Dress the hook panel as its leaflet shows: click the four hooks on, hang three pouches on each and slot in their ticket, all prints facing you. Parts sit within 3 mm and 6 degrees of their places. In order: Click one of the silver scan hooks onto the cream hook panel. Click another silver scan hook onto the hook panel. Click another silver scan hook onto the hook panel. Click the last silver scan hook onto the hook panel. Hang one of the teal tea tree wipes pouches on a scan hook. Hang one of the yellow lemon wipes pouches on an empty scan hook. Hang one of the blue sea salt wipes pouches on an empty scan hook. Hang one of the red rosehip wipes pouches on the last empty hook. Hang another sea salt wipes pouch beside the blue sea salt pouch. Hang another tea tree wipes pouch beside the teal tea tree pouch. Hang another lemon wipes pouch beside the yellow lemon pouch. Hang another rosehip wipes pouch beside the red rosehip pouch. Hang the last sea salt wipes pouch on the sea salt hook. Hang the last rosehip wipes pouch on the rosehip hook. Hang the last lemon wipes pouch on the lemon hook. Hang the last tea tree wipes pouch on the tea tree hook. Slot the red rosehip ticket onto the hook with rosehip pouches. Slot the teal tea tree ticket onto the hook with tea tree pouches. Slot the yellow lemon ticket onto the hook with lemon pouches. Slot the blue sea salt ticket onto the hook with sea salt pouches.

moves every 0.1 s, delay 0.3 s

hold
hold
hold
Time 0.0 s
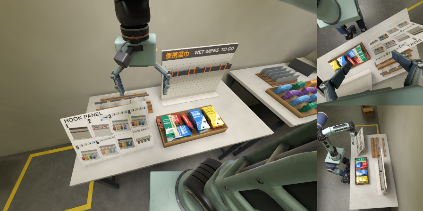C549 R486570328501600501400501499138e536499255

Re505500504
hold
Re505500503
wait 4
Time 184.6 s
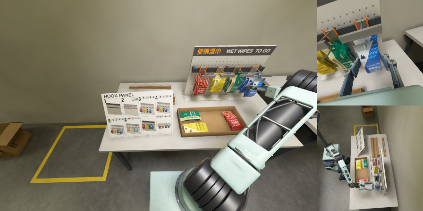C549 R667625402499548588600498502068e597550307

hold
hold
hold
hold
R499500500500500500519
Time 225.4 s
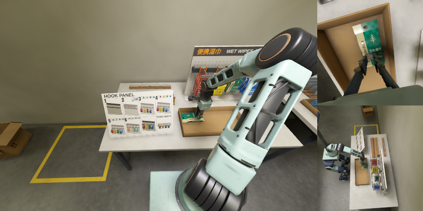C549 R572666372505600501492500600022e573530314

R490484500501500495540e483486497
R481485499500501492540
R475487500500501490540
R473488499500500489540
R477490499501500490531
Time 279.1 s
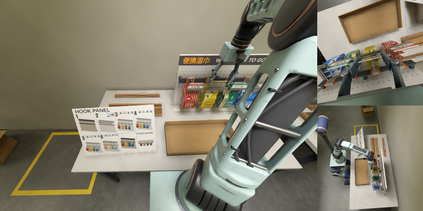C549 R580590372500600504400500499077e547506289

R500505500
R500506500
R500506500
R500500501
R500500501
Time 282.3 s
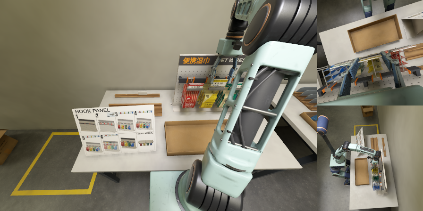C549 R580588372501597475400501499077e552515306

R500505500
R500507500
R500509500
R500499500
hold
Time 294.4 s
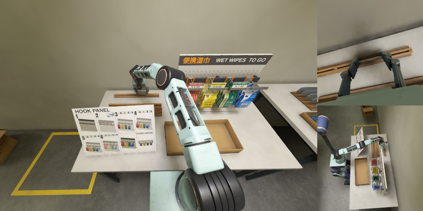C549 R464666438500592539600500501080e510567344

R500491501
R501481502500501500500
R503471501499503501500
R505465496498506502500
R514462483496515502500
R523461470493525503500
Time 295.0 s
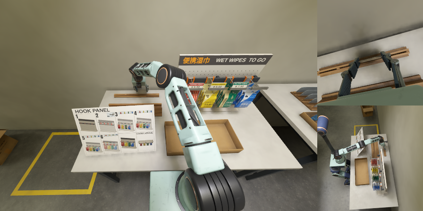C549 R464660439500592539600500500077e511566344

R529461461492531504500
R530461456491533503500
R529461453492533502500
R528462451492534501500
R528463451493533499500
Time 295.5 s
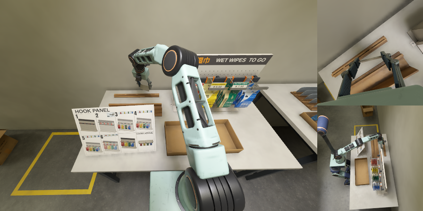C549 R475639425507596528592505461077e516547337

R528464450493533498500
R528464448494534498500e510471472
R529465449494533497500
R530467450494533497500
R530468451495534496500
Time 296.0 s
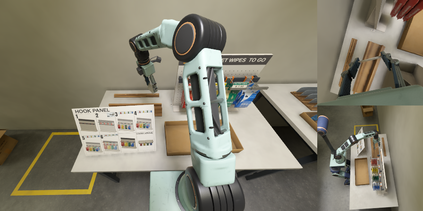C549 R488620401517598511556500417077e521525322

R534468452495535495500
R537468454495535496500
R541470459495536496500
R543474465495535495500
R547476473495536494500
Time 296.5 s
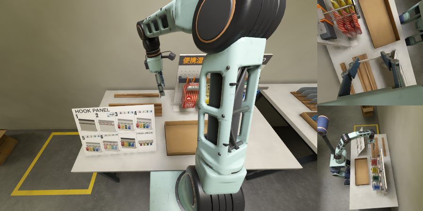C549 R507600371523597489489491401077e527511303

R550478480495536494500
R554481489495535494500
R556483496494534494500
R559485504494534493500
R560486510494533492500
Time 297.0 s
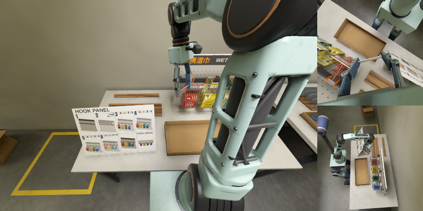C549 R532586355516594469429489431077e532505291

R554489513494529492500
R547493515494524493500
R534496514496516495500
R521498511498510496500
R509499506499504497500
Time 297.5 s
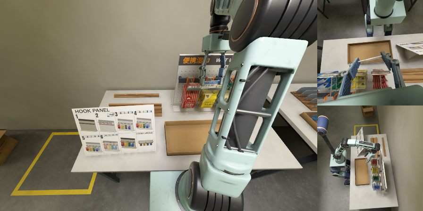C549 R563578358503588453401495485077e542511303

hold
hold
hold
R500500500
hold
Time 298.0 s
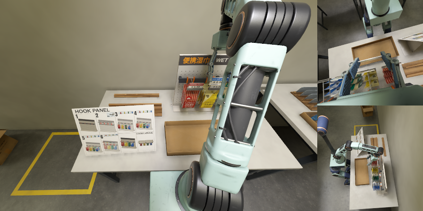C549 R571578362500586450400499498077e547518312

B500499500
B500496500
B500491500
B500487500
B500482500
B499479499
B499475499
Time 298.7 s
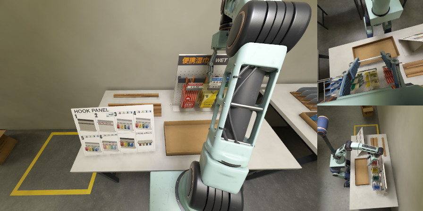C549 R571578362501587450400500498077e547518312

B500472500
B500469500
B500467499
B499465499
B499463500
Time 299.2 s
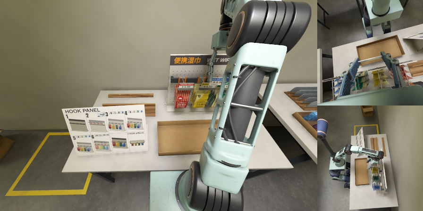C549 R571578362501587450400500498077e548518312

B499463500
B500464499
B500464499
B500464499
B499466500
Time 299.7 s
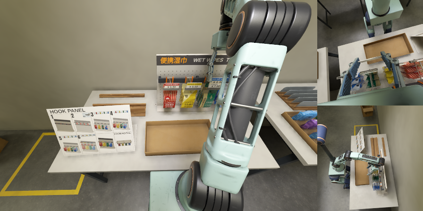C549 R571578362501587450400500498077e546518312

B499469500
B499471500
B500474499
B500478499
B500482500
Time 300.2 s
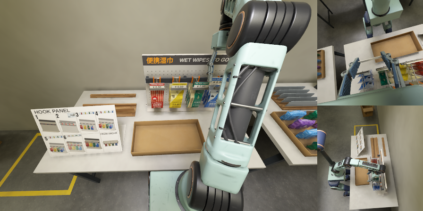C549 R571578362501587450400500498077e546518312

B500486500
B500490500
B500495500
hold
hold
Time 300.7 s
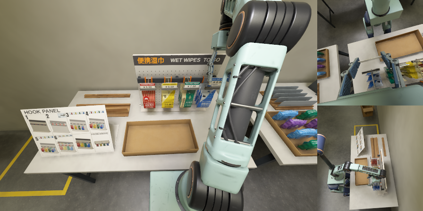C549 R571578362501587450400500498077e547518312

hold
hold
R501506506
R502513511
R503518515
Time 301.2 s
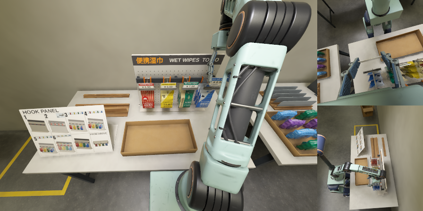C549 R571578362501587450400500498077e546518312

R503518516
R503515514
R502511510
R501506505
hold
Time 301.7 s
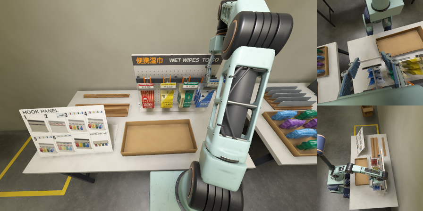C549 R572583367501586450400500498077e548523318

hold
hold
hold
hold
R501501502
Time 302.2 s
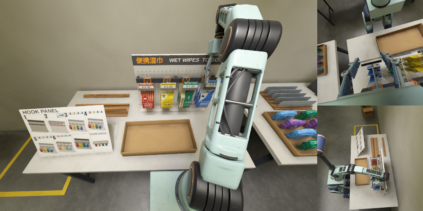C549 R572588370501586450400500498077e549526321

R502502504499500500500
R502503505
R501503505499500500500
R501502505499500500500
R501503504
R501505502499500500500e496504505
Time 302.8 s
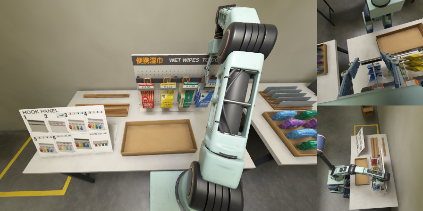C549 R573588372501586449400500498077e549528322

R500505501
R500506500
R500506500
R500505500
R500506500
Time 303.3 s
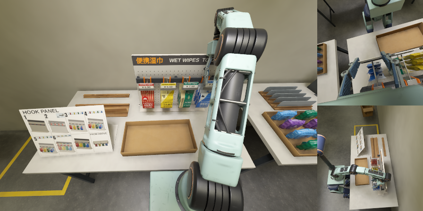C549 R574591374501585448400500498077e549531326

R500506500
R500506500
hold
hold
R500500501500500500500
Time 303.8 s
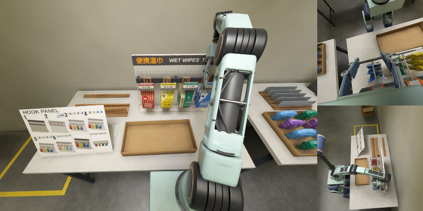C549 R574593374501585448400500498077e548531326

hold
hold
hold
R500500500500500500511
hold
hold
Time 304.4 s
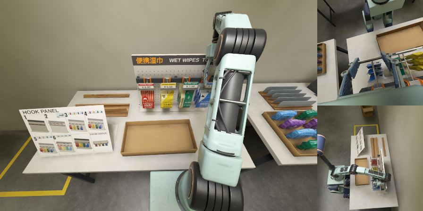C549 R573593374501585448400500498077e548531326

hold
hold
R500498499505500500500
R500494499512500501500
R499486498518500501500
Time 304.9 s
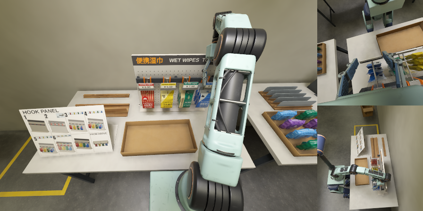C549 R573594374501585448400500498088e548531326

R500480498523501501500
R500476491522501501500
R501475481517500500500
R501476473510500500500
R501477466504500500500
